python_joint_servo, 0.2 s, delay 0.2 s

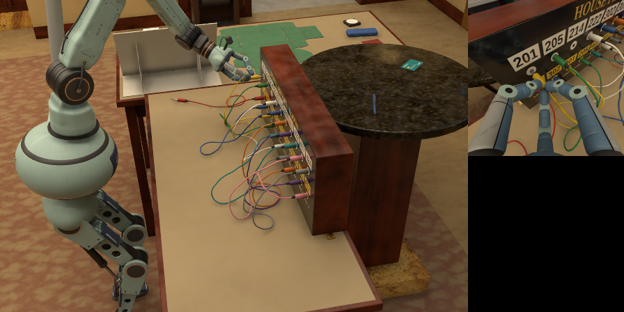R joints -25 25 116 -100 53 -91, 558 62 190, 72 -50 -47, -69 -50 -52, 6, tips 0 -16 147, 8 2 145, -9 2 145. Torso joints 278. Base. Camera 234 -1628 1085, 12 80 -58, 98 -18 -4
arm.servo_j([-0.445, 0.431, 2.031, -1.753, 0.931, -1.587])
arm.gripper.move(0.006)
arm.move_thumb(0.000, -0.016, 0.147)
arm.move_index(0.008, 0.002, 0.145)
arm.move_middle(-0.009, 0.002, 0.145)
torso.move(0.278)
base.move(0.000, 0.000, 0.000)

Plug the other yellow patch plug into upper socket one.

arm.servo_j([-0.424, 0.466, 1.952, -1.740, 0.909, -1.638])
arm.gripper.move(0.000)
arm.move_thumb(0.000, -0.015, 0.147)
arm.move_index(-0.006, -0.002, 0.137)
arm.move_middle(0.005, -0.002, 0.137)
